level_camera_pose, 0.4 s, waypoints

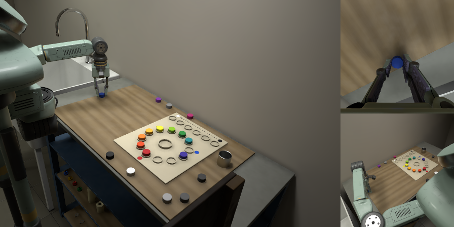R -301 642 1249, 0 100 0, -97 0 -25, 28. Base. Camera 678, 5 51 86, 100 -9 0
R425661562500600500403500475028 B500500500

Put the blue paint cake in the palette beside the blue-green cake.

R429652558500600500403500475019
